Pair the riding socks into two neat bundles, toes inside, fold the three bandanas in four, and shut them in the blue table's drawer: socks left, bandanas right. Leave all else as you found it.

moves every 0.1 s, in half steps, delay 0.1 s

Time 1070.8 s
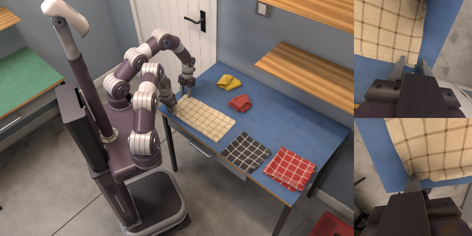C550 R459829537506600503575498434002e451716494 L481828569486597478419501558043e460715556

hold
hold
hold
L497506496502500501500
hold
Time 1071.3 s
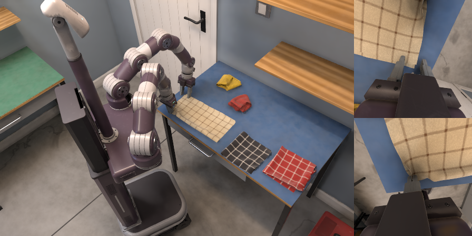C550 R459829537506600503575498434002e451716494 L481828569487597478419502558043e460715556

L497504496
hold
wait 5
L497504496499500502496
L498504495
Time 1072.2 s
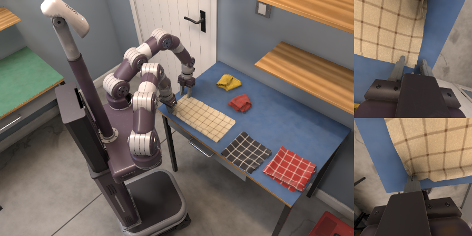C550 R459829537506600503575498434002e451716494 L481828569487597479419502559042e460715555

L498504495501500503497
L500506496
L500506496500500500496
L501504494
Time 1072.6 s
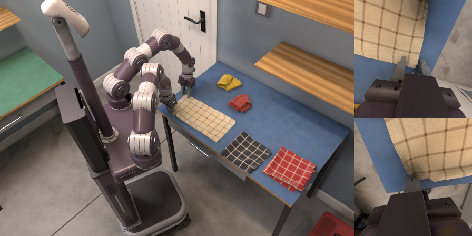C550 R459829537506600503575498434002e451716494 L482828568487597479419502559033e460715555

L500504496499500502497
L501504494
L501506494500500500495
hold
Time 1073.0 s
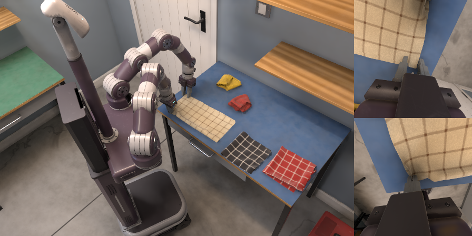C550 R459829537506600503575498434002e451716494 L483828568487597478419502559029e460716555

L500504496500498500497
L501504494
L501504494500500500496
L501504494
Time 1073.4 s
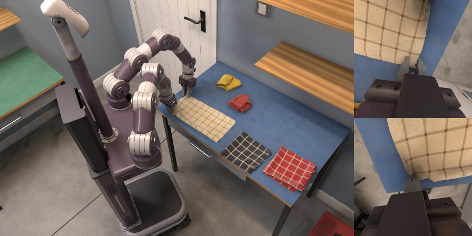C550 R459829537506600503575498434002e451716494 L483828568488597478419503558020e460715555

L501504494498500499495
L502504492
L504504493498500499494
L504504493
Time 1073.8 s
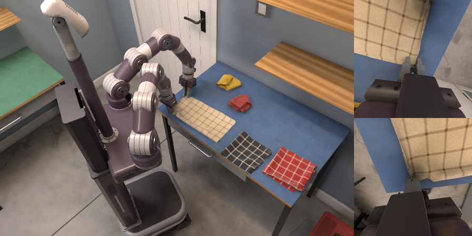C550 R459829537506600503575497434002e451716494 L484828567488597478419504558014e461715555

L504506493498500499496
L502504492496500498500
L501504494496502498497
L501506494497502496500
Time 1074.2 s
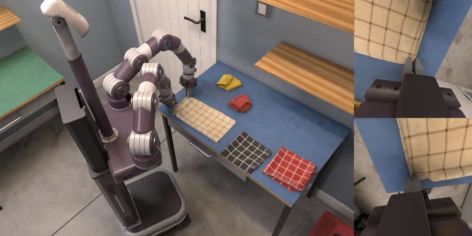C550 R459829537506600503575498434002e451716494 L485828567489597476419505558006e461716555

L504504493497500496497
hold
L503504495497500496500
hold
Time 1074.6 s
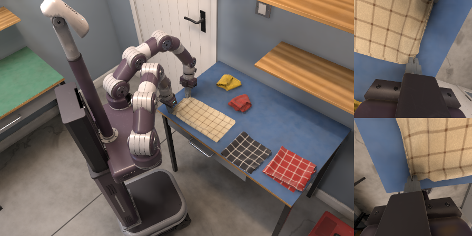C550 R459829537506600503575498434002e451716494 L485828566490597476419506558001e459717554

L500504496497502496500
L500504496
hold
hold
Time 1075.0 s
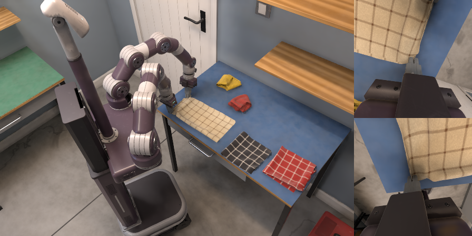C550 R459829537506600503575498434002e451716494 L485828566491597476419507558001e457719552

hold
hold
R502494496 L501498494499498497500
R502488496 L503492495499494497500
R503480495 L503484495499492497500
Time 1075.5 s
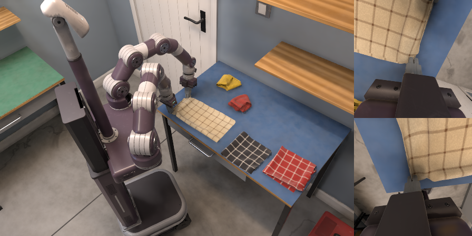C550 R460828537506600503575498434002e451715494 L485828566492597475418508557001e456719551

R502476492 L503476495501492498500
R502476492 L503472495504494497500
R504476493 L502474492505494498500
R503476495 L504478493505496498500
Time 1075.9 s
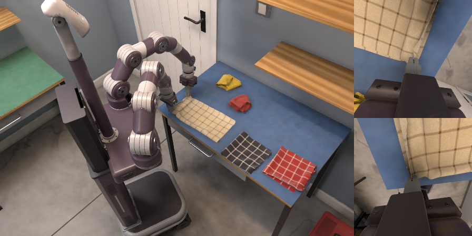C550 R460824536506600503575498434002e452711492 L486823565495597477416508553001e455714549

R503480495 L503480495504498497500
R502486496 L502484496503498499500
R502490496 L500488496503498499500
R499494497
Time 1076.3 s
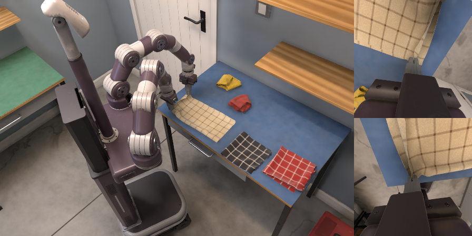C550 R461820535506600503575498434002e452708490 L487820564496598479414507551001e454710548

R499496497
hold
hold
R505490491 L506488492
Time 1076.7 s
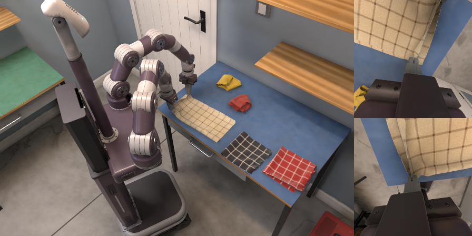C550 R461820535506600503575498434002e452708490 L487819564496598480414508551001e454710548

R512478486 L514476487
R520468479 L519466481501502498500
R527464473 L526462475502504496500
R528464472 L530460473502504496500
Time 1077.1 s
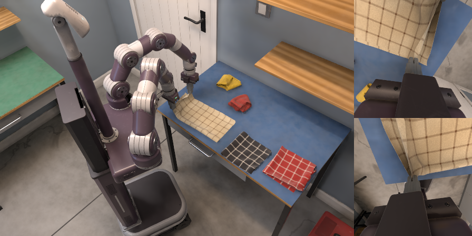C550 R465814532506600503575498434002e454702486 L491813561497598481415508553001e454706544

R529466470498500499500 L530464473502502496500
R532468469 L531468471502502496500
R534472468 L532472469502502496500
R533474467 L534474468501502498500
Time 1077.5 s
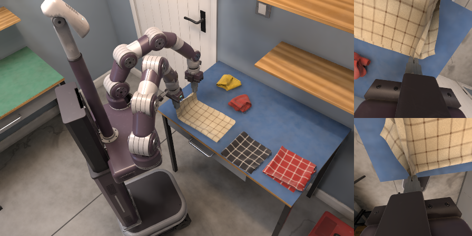C550 R473807525506600503575498434002e458696481 L498806555499598482416509554001e455702539

R533476465 L535474466501502498500
R536478465 L535478466501502498500
R537482463 L536482465501502498500
R537486463 L537488463501502498500
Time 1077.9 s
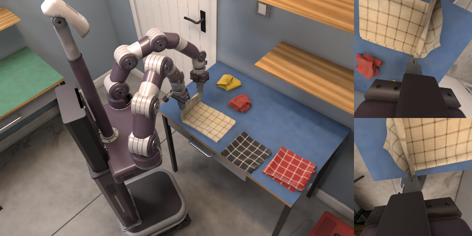C550 R481803518506600503575498434002e462691475 L506802548500599483417509556001e458702534

R539492464 L537494463
R539494464499498497500 L536496465500502496500
R539496464 L538496466
R537496463 L539496464501502498500
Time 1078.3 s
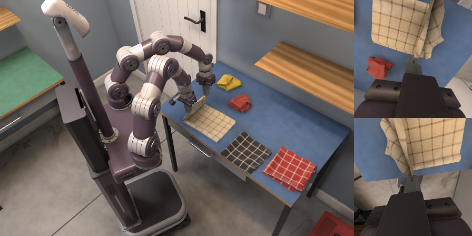C550 R489802511506600503576497435002e466689470 L515801540501599484418510557001e462704530

R537498463 L537498463501502498500
R540502462 L537502463502502496500
R539504464 L539506464
R537510463 L538512466
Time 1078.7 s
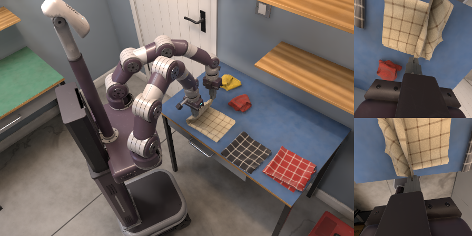C550 R498802503506600503576497435002e471689467 L524802533502599485419510558001e466708525

R536514465 L535516466502502496500
R535518466 L533518465
R534520468 L533520467500502496500
R533524467 L532526469
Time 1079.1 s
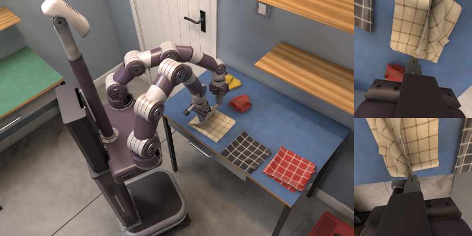C550 R506806496506600502576497435002e477691464 L532806526503599486420511559001e471714522

R532528469 L532530469502502496500
R531532471 L530532473
R527534473 L526536475502502496500
R523538478 L522538480500502496500
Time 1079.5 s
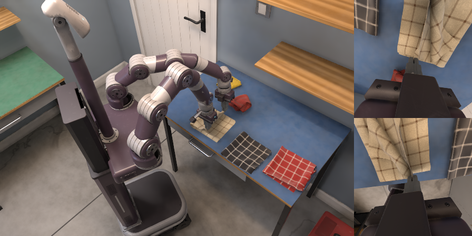C550 R513813489506600502576497435002e484696463 L539813520504599487421511561001e476723518

R519540481 L518542482500502496500
R514540485 L514540485502502496500
R513536489 L511538488502502496500
R507528490 L506530492
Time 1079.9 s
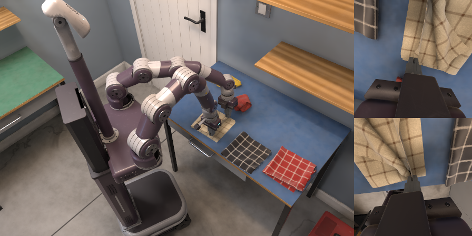C550 R517823486506600502576497435002e490703464 L542823516506599488422512562001e479732516

R503520495 L505520496
hold
R498502499501500498500 L496504498501500498500
L496504500
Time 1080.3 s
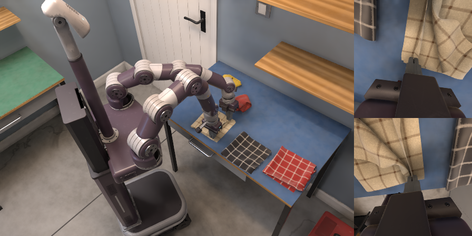C550 R518825486507600503576496435002e491705464 L543825516507599488423513562001e479734516

hold
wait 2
R497498501
hold
hold
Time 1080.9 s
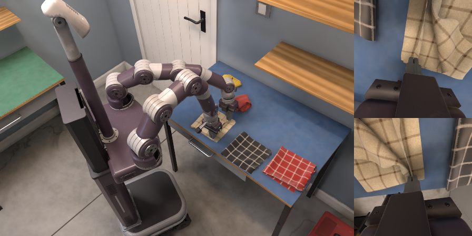C550 R518825486507600503576496435002e491705464 L543825516507599488423513562001e479734516

hold
hold
R500498500500500500515 L498502499500500500507
R501498498 L499502497500500500516
R503498495 L503504495
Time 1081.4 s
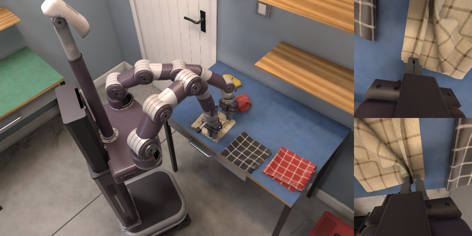C550 R518825486507600503576496435017e491705464 L543825516507599488423513562017e479735516

R506498492500500500507 L509498491501500498507
R514498487 L514498487502500496500
R519498481 L518498482503500495500
R526498475 L524496476504498488500
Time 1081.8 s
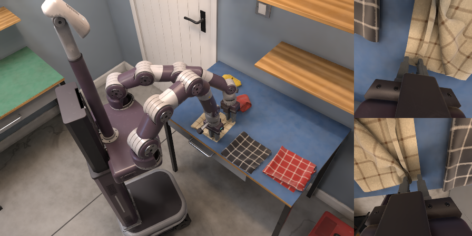C550 R521825483507600503576497435024e493705462 L547825513509599489423514562024e480737514

R527494473499498497503 L524494474504496484503
R520476479499494497500 L507478486497490485500
R509456487502490496503 L489460499489486487500
R502444492502490496500 L477452506486484488500
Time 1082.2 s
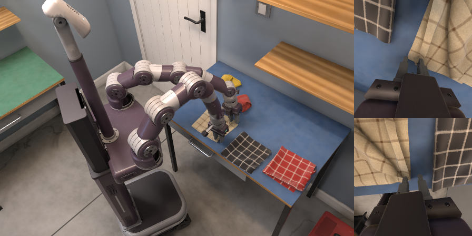C550 R526820478508600504578496438030e494701458 L549821510520597488421523556027e478730513

R500444491500490496500 L472454510485482490500
R501456489499492497500 L474468511487476495500
R505470487 L476482512486470502505
R507476486 L478490511486468506500
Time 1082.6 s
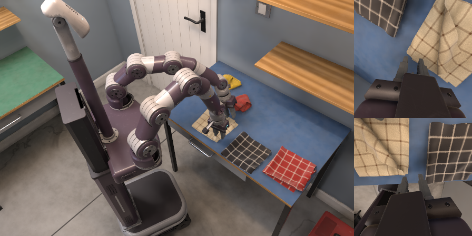C550 R526811476510599505581494442030e490694453 L544814512527595482413532538030e472719516

R506478483 L477492513486468506500
R507478481 L479490514486468506497
R507478481 L477490515486468506500
R508480480500500500500 L477492515486466506500
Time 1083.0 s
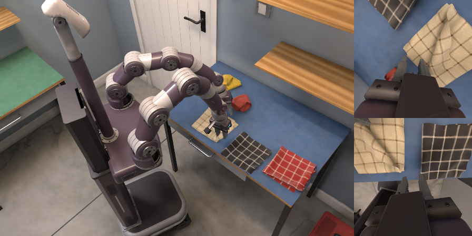C550 R529806472510599504581494442030e489691450 L539813515528594479406531512032e470715519

R509482478 L478492516486466506507
R509482478 L478494516485468508500
R511484479 L478494516485468508500
R511484479 L479494514487468507500
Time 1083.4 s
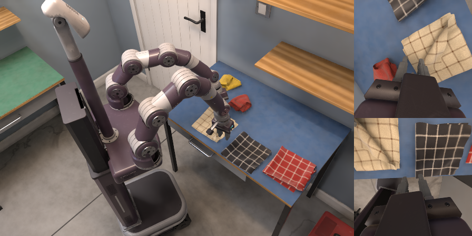C550 R531803467510599505582495442030e489689446 L535812518529592475405526485029e467712522

R511484479 L480494517487468507500
R511486479 L480494517486468506500
R511486479 L479496514486468506500
R511488479 L481496515486466506500
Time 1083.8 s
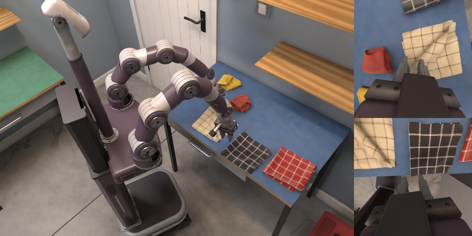C550 R534800463510599505581495442030e489688443 L531811522532591473411519459029e464710524

R509490482 L482496513487470507500
R504494488 L489496508492482503500
R500496496 L495498502497494501500
hold
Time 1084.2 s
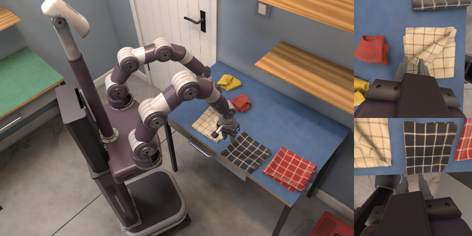C550 R535799460510599504581494442030e489687441 L529810524533590472418514445029e463709526

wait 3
L497498501
hold
L497500501
hold
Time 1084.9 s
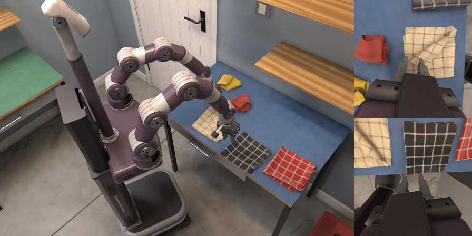C550 R535799460510599504581494442030e489687441 L528811524533590472417514445029e463709526

hold
hold
R504496493 L491494504495484502500
R507494486502500501500 L486490511488470505500
R507492486 L483492511486466506500
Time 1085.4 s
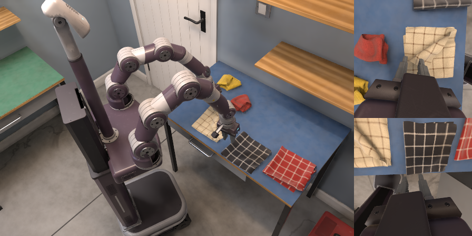C550 R536798459510599505582495442030e490687440 L527810524534590472422511439029e462707527

R506492488 L484496510486468506500
R505492489e500500496 L486498511486468506500e497490510
R505494491e502500496 L486498511486468506500
R504494493e502500496 L485498508483468507500
